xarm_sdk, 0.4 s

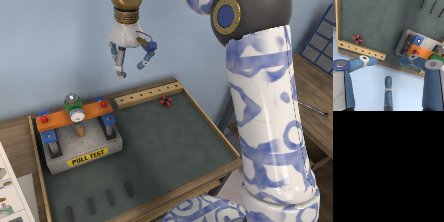R 592 40 1037, -1 0 -100, 18 98 0, 55, tips 0 -35 137, 31 18 137, -31 18 138. Base. Camera 77 240 1453, 56 -40 -73, -47 -88 11
arm.set_servo_cartesian([592.4, 39.6, 1037.0, -179.8, -0.6, 169.5])
arm.set_gripper_position(332)
arm.move_thumb(0.0, -35.4, 136.7)
arm.move_index(30.7, 18.0, 136.9)
arm.move_middle(-31.4, 17.9, 137.8)
base.move(0.0, 0.0, 0.0)

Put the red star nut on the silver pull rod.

arm.set_servo_cartesian([604.9, -26.3, 1005.3, -180.0, -0.8, 187.1])
arm.set_gripper_position(334)
arm.move_thumb(0.0, -35.5, 136.7)
arm.move_index(30.6, 17.6, 136.4)
arm.move_middle(-32.1, 18.3, 138.3)
base.move(-0.1, 0.0, 0.0)
